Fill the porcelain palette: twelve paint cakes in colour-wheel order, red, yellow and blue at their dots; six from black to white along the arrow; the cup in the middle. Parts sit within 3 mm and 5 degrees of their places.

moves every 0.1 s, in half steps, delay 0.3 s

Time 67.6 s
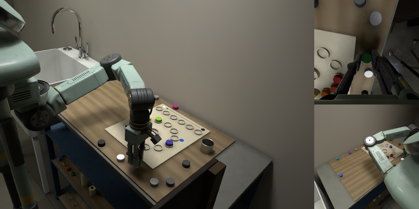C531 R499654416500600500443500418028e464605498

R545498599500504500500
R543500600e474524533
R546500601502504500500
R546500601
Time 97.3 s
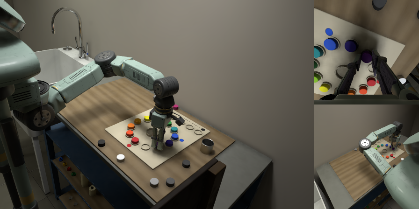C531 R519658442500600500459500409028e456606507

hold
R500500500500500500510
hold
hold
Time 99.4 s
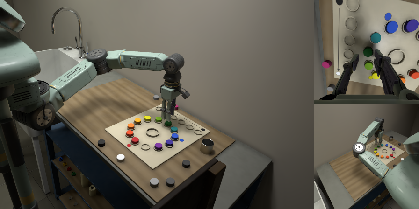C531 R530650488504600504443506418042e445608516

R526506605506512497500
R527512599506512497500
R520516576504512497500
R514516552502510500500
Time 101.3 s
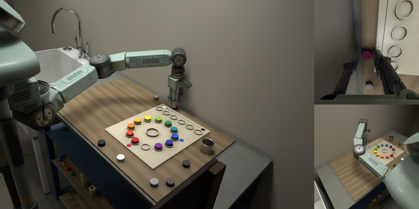C531 R540657525507599508430511429042e447614517

hold
hold
hold
hold
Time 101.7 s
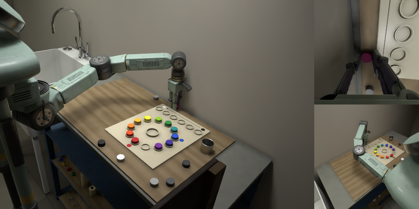C531 R540660525507599508431511429030e447615518

R499478496500500500490
R495454487498500500500
R484442458496500503500
R470446428
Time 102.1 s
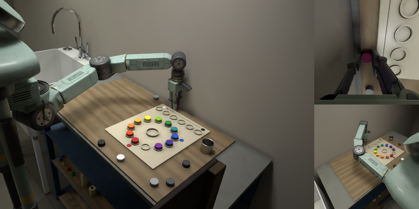C531 R540660525507599508431511429029e447615518

R463464409498500502500
R457484400496500503500
R456496396497500505500e483500509
R456500396497500505500e491502506
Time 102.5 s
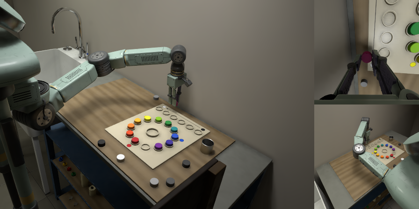C531 R537650517507600506430509429028e445610517

R456500394495500505500e496496501
R456500396
R456500394496500503500
R455500392496500503500
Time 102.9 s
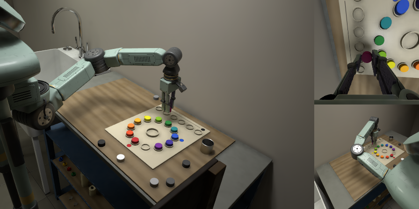C531 R527648495505600505430507429028e441608519

R458500396496500503500
R458502396495500505500
R458506396
R458510398496500503500
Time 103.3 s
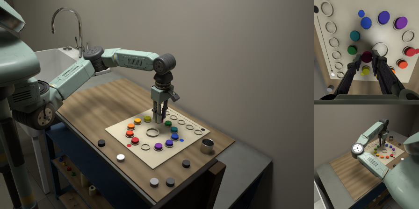C531 R518648472503600504430505429028e441605518

R467514421496500503500
R477514445496500503500
R489510474
R496504491
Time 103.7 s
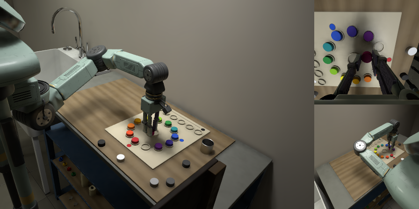C531 R509649450501600502430502428028e446603513

R500500498498500500500
hold
R502502500
R502516498504500497500
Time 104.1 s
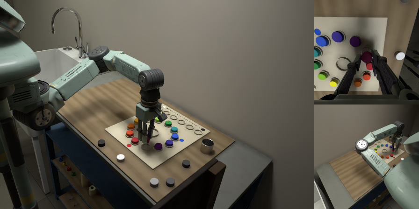C531 R506651442500600501430500428028e449603512

R499530496507500495500
R500530498511500492500
R500524500509500492500
R500516500505500495500
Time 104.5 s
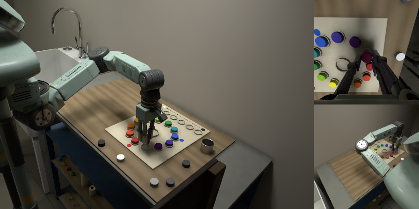C531 R506652442501600501430501428028e449603511

R500510502
R500506500
hold
hold
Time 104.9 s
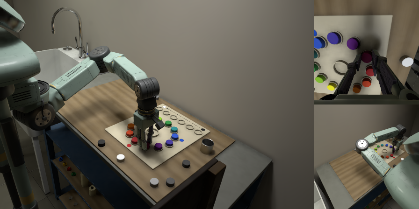C531 R506658442506600507430509429028e450602511

R500500500500500500510
hold
hold
hold
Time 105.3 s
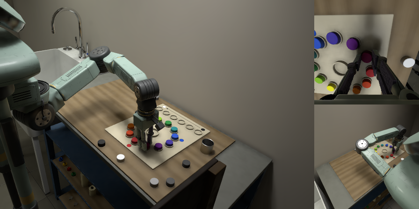C531 R506658442506600507430509429028e450603511

hold
hold
R500478500
R494458501
R466458502
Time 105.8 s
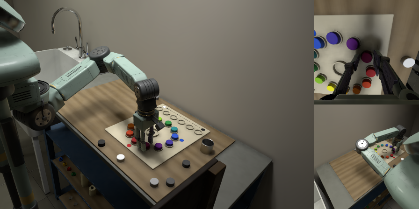C531 R506658442506600507430509429039e450603511

R437474502500500500504
R417488503498500500500
R405496504496500503500
R403500504495500505500
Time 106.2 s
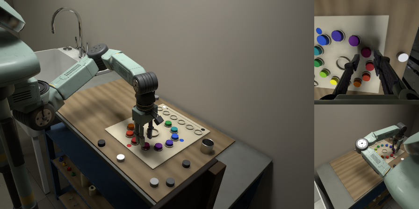C531 R502652442506600507431509429039e447600511

R403502502495500507500
R405508502495500507500e455518529
R409512503495500507500
R427514503495500505500
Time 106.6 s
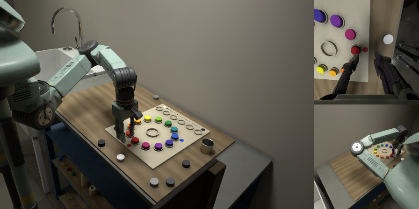C531 R483650443505600505430507429043e435599518

R449514501495500505500
R471510499
hold
R500500500
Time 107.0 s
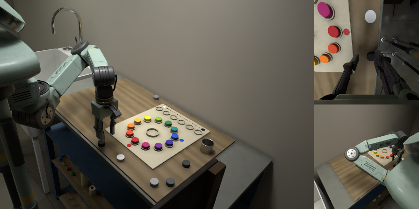C531 R465652443502600501430503429043e425603524

hold
hold
hold
R502516500
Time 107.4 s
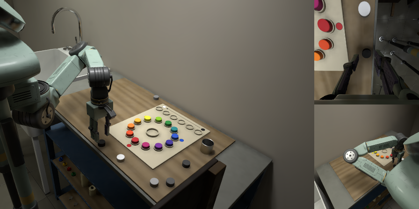C531 R461654443500600500430500429043e424604525

R502532500
R500532500
R500522500500500500480
R500514500
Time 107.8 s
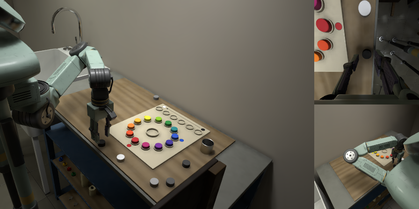C531 R461656443500600500430500429043e424604525

R500508500
R500504500
hold
hold
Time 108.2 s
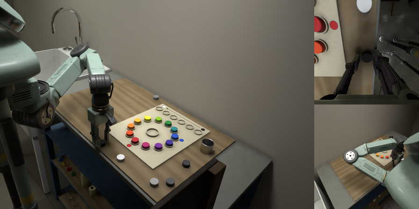C531 R461660443500600500430500429032e424606526

R504478501
R513454504500500500490
R539446513
R569448520
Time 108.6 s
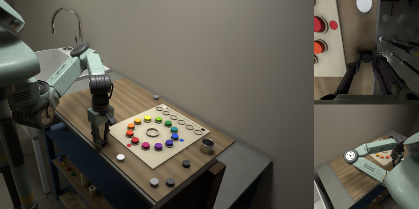C531 R461660443500600500430500429029e425606526

R588468526
R597484531
R597496531
R601500530
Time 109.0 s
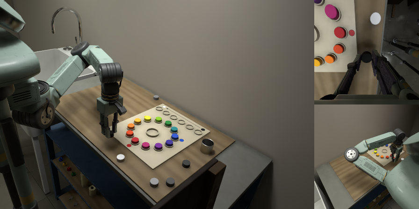C531 R472649446499600500430499429028e426603524

R599502530
R599502530
R601500530e549514479
R602500532
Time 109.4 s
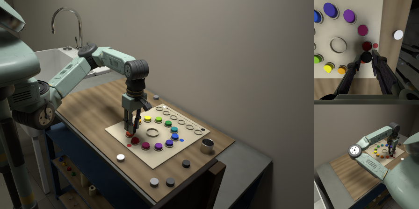C531 R494648453499600500430499429028e435604521

R602502532
R604502531
R601502530
R601502530
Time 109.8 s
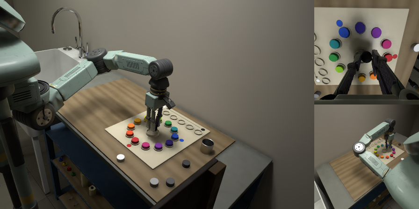C531 R516648460499600500430499429028e445606516

R599502530
R604502531
R601508530
R599514528
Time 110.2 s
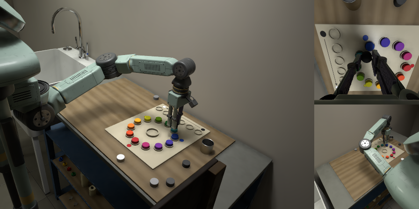C531 R537648466499600499430499429028e457608507

R579516522
R554516516
R528510509
hold
